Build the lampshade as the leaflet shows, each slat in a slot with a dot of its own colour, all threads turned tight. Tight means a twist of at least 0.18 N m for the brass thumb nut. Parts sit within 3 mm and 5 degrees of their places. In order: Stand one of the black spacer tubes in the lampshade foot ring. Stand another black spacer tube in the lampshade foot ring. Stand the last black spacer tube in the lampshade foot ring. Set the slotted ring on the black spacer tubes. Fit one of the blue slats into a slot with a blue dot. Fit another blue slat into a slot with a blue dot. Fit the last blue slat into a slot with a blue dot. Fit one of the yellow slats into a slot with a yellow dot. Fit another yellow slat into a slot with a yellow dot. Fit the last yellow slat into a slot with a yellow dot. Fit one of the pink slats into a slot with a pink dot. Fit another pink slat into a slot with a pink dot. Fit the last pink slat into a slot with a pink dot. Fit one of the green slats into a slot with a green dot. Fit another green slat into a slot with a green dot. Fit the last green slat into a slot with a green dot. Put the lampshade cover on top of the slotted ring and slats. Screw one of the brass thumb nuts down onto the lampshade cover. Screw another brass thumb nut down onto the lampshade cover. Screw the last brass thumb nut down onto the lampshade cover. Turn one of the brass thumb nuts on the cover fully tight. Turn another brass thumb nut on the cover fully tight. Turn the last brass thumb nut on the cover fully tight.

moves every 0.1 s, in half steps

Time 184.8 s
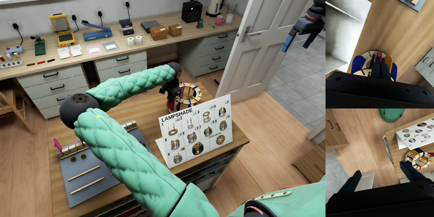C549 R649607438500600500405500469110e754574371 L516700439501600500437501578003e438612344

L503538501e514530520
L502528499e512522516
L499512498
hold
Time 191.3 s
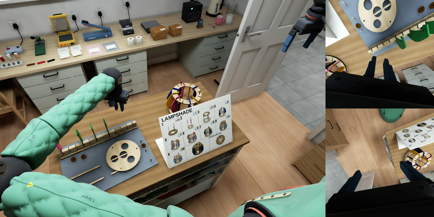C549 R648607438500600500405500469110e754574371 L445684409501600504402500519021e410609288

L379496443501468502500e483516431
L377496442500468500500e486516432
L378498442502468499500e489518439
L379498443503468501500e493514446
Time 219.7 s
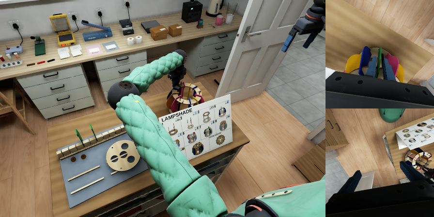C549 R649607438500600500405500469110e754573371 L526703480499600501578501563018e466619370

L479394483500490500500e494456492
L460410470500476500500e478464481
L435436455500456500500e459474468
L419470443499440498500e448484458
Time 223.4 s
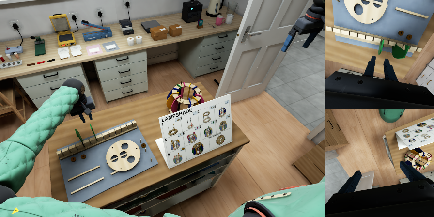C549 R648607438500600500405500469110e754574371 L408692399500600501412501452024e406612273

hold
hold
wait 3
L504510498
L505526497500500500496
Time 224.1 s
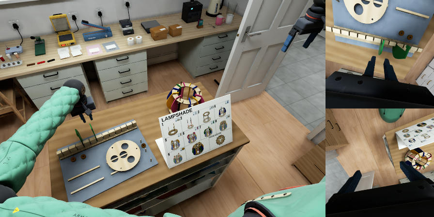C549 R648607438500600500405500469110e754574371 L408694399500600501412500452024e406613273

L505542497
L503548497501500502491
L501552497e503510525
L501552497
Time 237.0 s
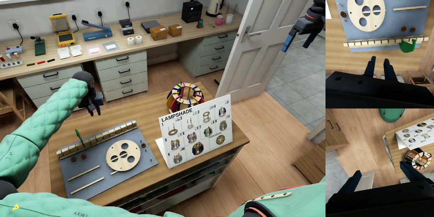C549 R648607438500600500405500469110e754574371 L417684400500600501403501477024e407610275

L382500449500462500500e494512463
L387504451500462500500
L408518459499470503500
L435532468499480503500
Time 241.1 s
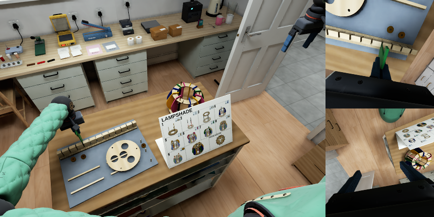C549 R648607438500600500405500469110e754574371 L393708390500600501412501452003e405619267

L504420498
L503406497e502476504
L504388498e503468505
L504376500
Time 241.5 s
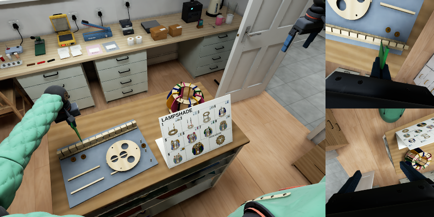C549 R648607438500600500405500469110e754574371 L393690390500600501412501452003e405614264

L504368500
L504366500
L517376503498508501500e505468520
L535396508499520503500e505466526
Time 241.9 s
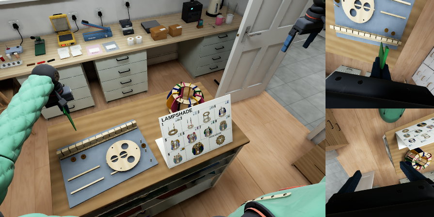C549 R648607438500600500405500469110e754574371 L394665390500600501411501454003e406609262

L556432516501540502500e505472531
L569468521502558499500e504484533
L579490523502568499500e504490538
L587498526503572501500e505490540
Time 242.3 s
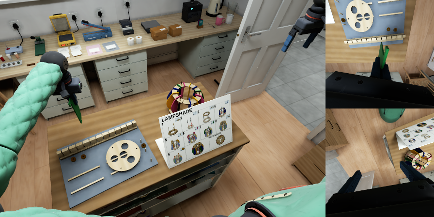C549 R648607438500600500405500469110e754574371 L407656394500600502401500489003e407605266

L590500527503572501500
L590498527502572499500
L591498526502572499500
L589498525502570499500e509486553
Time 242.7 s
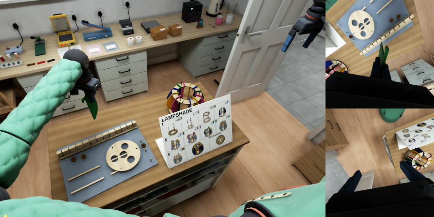C549 R648607438500600500405500469110e754574371 L425656400501600503408500540003e407604272

L589500525501570497500
L591498526501572497500
L591500526501574497500
L589498525503572497500e514494564
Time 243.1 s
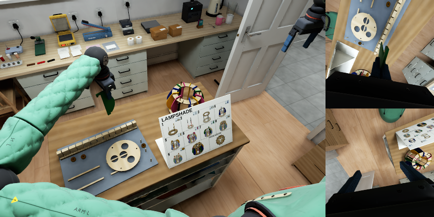C549 R648607438500600500405500469110e754574371 L443657406504600502440500580003e409603281

L589498525501572497500e516488563
L588498523501570497500e518490569
L588498523501570497500e521496574
L589500525501572497500e524494575
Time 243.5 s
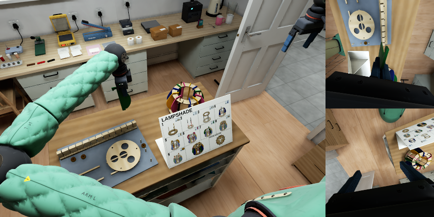C549 R648607438500600500405500469110e754574371 L461657412507600500487501599003e412600293

L586500524501570497500
L588500523500572496500
L586500524498570496500
L586500524499572498500e533498582
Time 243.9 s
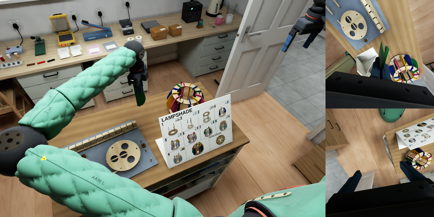C549 R648607438500600500405500469110e754574371 L479658417508600496537501593003e417600306

L586500524499572498500e539494584
L585498522498570496500e540500583
L585498522498570496500e543506584
L583498523499570498500e547502582
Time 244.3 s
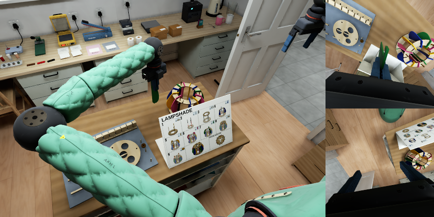C549 R649607438500600500405500469110e754574371 L497658423506599491578501563003e424599321

L583500523499572498500e553502586
L583500521499570498500e554506583
L583500523499572498500e559506585
L581500522497570499500e559508581
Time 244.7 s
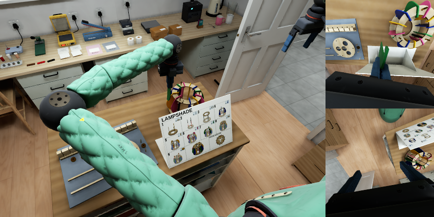C549 R649607438500600500405500469110e754574371 L514659428501599488599501517003e434598336

L578504521497572499500e560514578
L570512518497568499500e556516569
L554536512500552500500e546524556
L537562505500532500500e534536544
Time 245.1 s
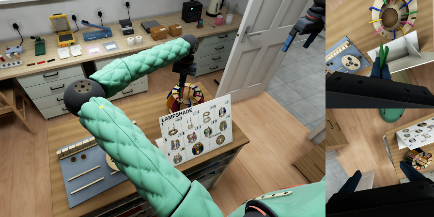C549 R649608439500600500405500469110e754573371 L529662433495599486596501470003e444600348

L517586494500516500500e514548526
L501596488e506552517
L493598485e501558513
L492600484e501562511
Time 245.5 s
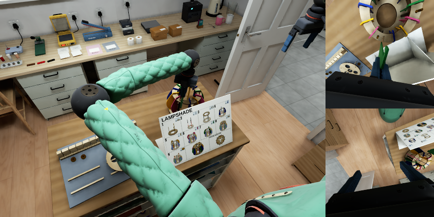C549 R648607438500600500405500469110e754573371 L531682432494599487593501464003e444609351

L495598485e502556510
L496590486502500499500e504548509
L498572492509500496500
L498554496518500492500
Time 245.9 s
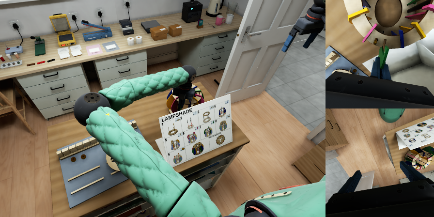C549 R649608438500600500405500469110e754574371 L531699430494599487593501464003e443618351

L497538499521498493500
L497526499517500494500
L499510498509500496500
L499502498
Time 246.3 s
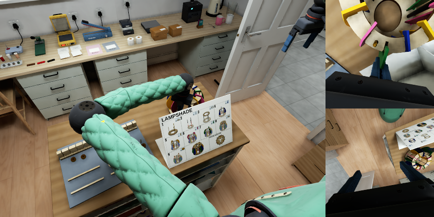C549 R648607438500600500405500469110e754574371 L530707430499600500593500464003e439623347

hold
hold
hold
hold
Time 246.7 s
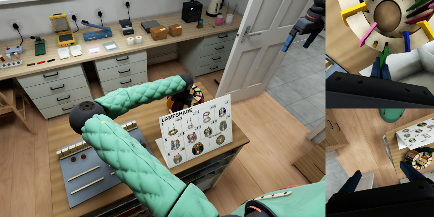C549 R649608439500600500405500469110e754574371 L531707430500600500593500464003e439623347

hold
L496498495
L496498495
hold
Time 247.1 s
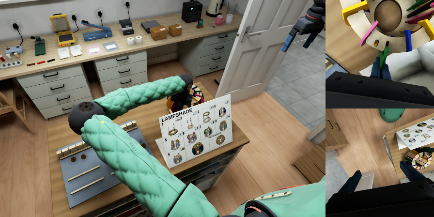C549 R649607438500600500405500469110e754574371 L530707430500600500593500464003e439623346

hold
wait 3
L501496497
L503494501
L506496508
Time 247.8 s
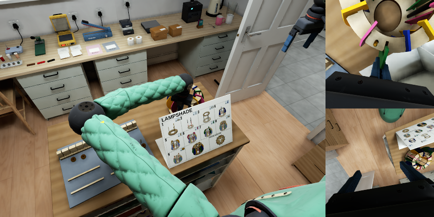C549 R649607438500600500405500469110e754574371 L530707430500600500593500464003e439623347

L508500516
L508504518
L507502519
L504504514
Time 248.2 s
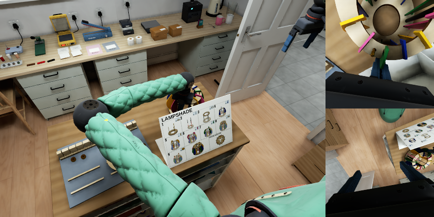C549 R649608439500600500405500469110e754574371 L532708434500600499593500464003e442624350

L503504507
L501506502
L500506500
hold
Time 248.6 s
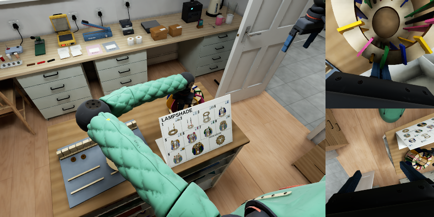C549 R649607438500600500405500469110e754574371 L533710435500600500593500464003e443625351

hold
hold
L498500496e509500509
L498504496
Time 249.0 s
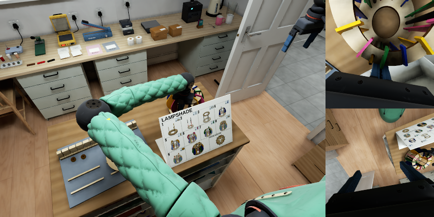C549 R649607438500600500405500469110e754574371 L533710435500600500593500464003e443625351

L498504496
L498506496
hold
hold
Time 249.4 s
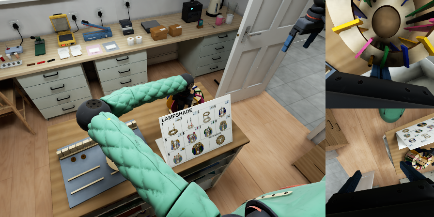C549 R649607438500600500405500469110e754573371 L533711435500600500593500464003e443625351

hold
L499498498500500500515
hold
hold
hold
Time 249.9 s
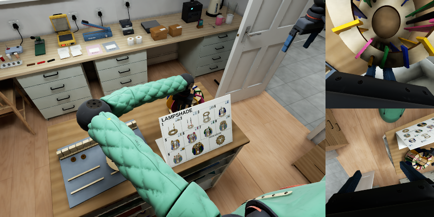C549 R649607438500600500405500469110e754573371 L533711435500600500593500464018e443625351

hold
hold
L498476496
L498450496
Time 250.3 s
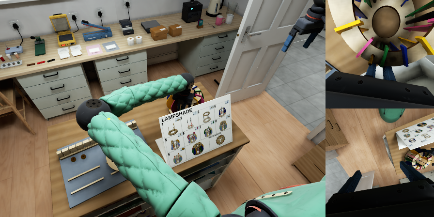C549 R649608438500600500405500469110e754573371 L533709435500600500593500464018e443625351

L498418496
L496400495e498458496
L481394482500496500500e488452484
L460402466500490500503e472454464
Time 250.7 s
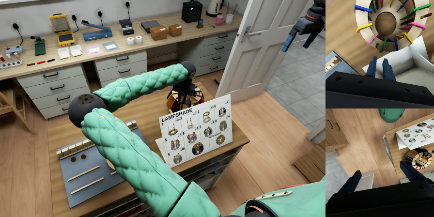C549 R649608438500600500405500469110e754573371 L530690433500600500594500466018e440616348

L430434444500480500500e453474440
L407466428500474500505e435492417
L399492419500470500500e434506409
L396496418500470500500e435510402
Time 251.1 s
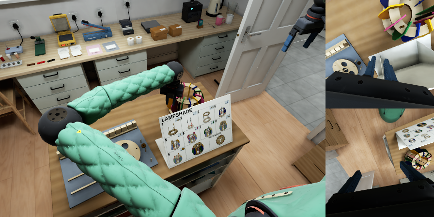C549 R648607438500600500405500469110e754573371 L512683419500600501599500484023e427611330

L400498423500472500500e446508406
L400498421498472501504e447508399
L399498419498470501500e452510397
L399500419500470500500e457514392
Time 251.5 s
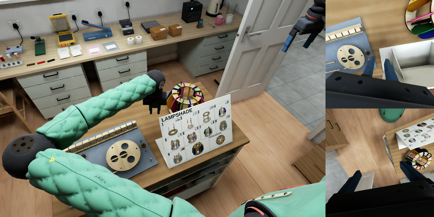C549 R649607438500600500405500469110e754574371 L492683403500600500600500504027e415613307

L400500421500470500500e460516389
L396498418499470498503e464518384
L398496422499472498500e473512389
L399500419500472500500
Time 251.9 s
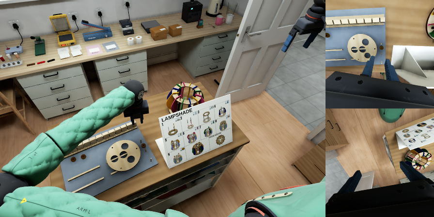C549 R648607438500600500405500469110e754573371 L470684387501600501597499525030e407615281

L399500419498470501500
L402502422498470501504
L410522429500474500500
L424544440501476502500
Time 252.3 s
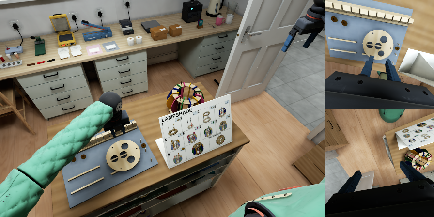C549 R648607438500600500405500469110e754574371 L451687372501600501590499544034e405620256

L451572461e500516462
L476594480498494501500e499512498
L495606494
L502606499
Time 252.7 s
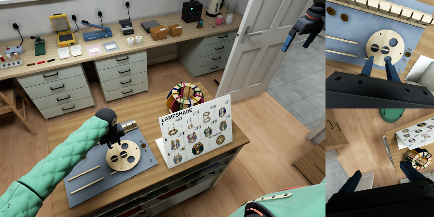C549 R648607438500600500405500469110e754574371 L446706368500600500588500548034e405624251

L502592499
L503576497
L503550497
L501530497
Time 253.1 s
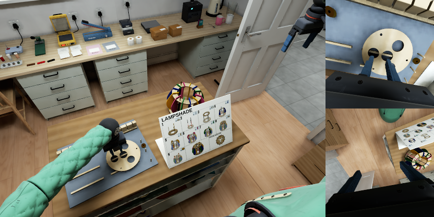C549 R648607438500600500405500469110e754574371 L446721368500600500588500548034e405628254

L502510499
L502502499
hold
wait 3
L504496498
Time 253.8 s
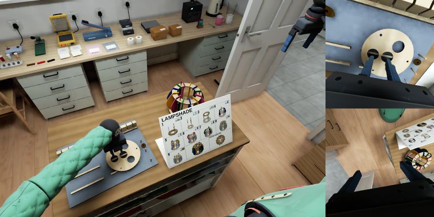C549 R648607438500600500405500469110e754574371 L446722368500600500588500548034e405628255

hold
hold
L502498499
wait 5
L503510497
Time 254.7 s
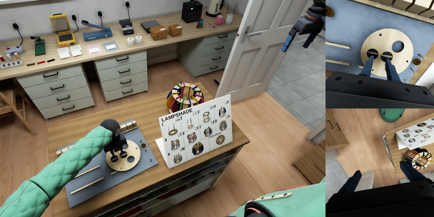C549 R648607438500600500405500469110e754574371 L446722369500600500588500548034e405628255

L503524497
L505534496e499504522
L505534496e500502524
L503528497
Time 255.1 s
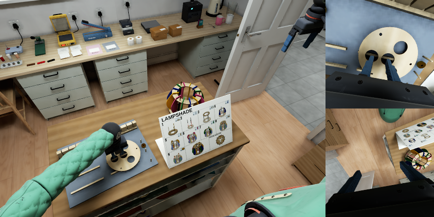C549 R648607438500600500405500469110e754574371 L446729368500600500588500548034e405629257

L503522497
L502516499
L502512499
hold
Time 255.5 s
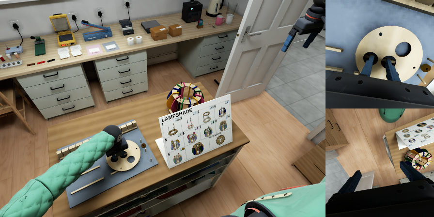C549 R648607438500600500405500469110e754573371 L447733368500600500588500548034e405630258

L501500497
hold
L501498497500500500472
hold
hold
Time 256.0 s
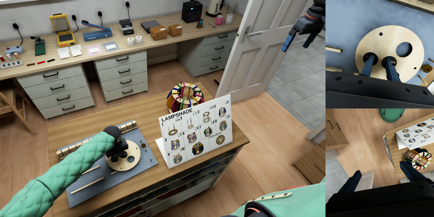C549 R648607438500600500405500469110e754573371 L447734368500600500588500548024e405630258

hold
hold
L500496500
hold
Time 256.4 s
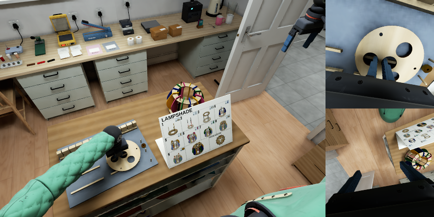C549 R648607438500600500405500469110e754573371 L447734368500600500588500548014e405630258

hold
hold
L502474499
L501450497
L501418497
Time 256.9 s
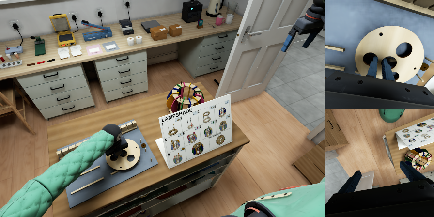C549 R648607438500600500405500469110e754573371 L446729368500600500588500548014e405629257

L503396497
L504380498
Re489496510 L504378498500500500500e499474489
L502376499e500472491
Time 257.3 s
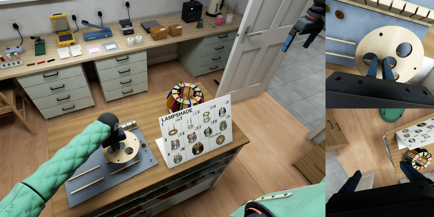C549 R648607438500600500405500469110e754573371 L447707368500600500588500548014e405625251

L500376500e500474496
L502376499
L504376500
L511380506
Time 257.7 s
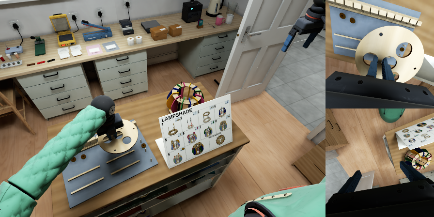C549 R648607438500600500405500469110e754573371 L447682368500600501588500548014e405621248

L522386519
L544412543500508500500e501464579
L566444566500514500500e504462608
L582474581500518500500e508462622
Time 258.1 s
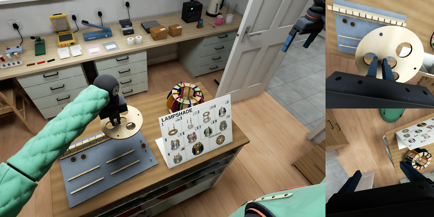C549 R648607438500600500405500469110e754573371 L454664376500600500590500544014e405614259

L589490587500518500500
L585498584500516500500
L587500583500516500500
L584500582502516499500e529484625
